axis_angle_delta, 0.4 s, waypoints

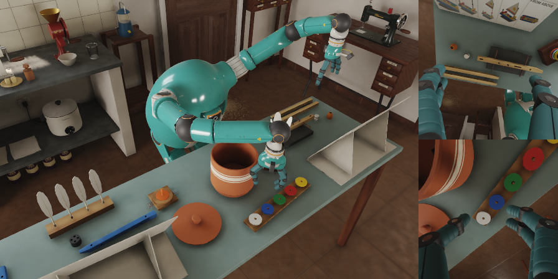R 625 -207 153, -4 -2 -100, 80 60 -4, 57, tips 0 -37 145, 12 36 146, -12 36 146. L 505 352 318, -1 0 -100, 0 -100 0, 126, tips 0 75 145, 12 -74 147, -12 -74 147. Base. Camera 1031 -908 1007, -54 54 -64, 71 71 0

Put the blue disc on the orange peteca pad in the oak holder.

right position: 1.7 -0.7 -7.6; rotation: 0.02 -0.11 -0.99 18.7; gripper: 5.8; thumb: 0.0 -0.1 0.0; index: 0.0 0.1 0.0; middle: 0.0 0.1 0.0
left position: 0.0 0.0 0.0
base: 0.0 0.0 0.0
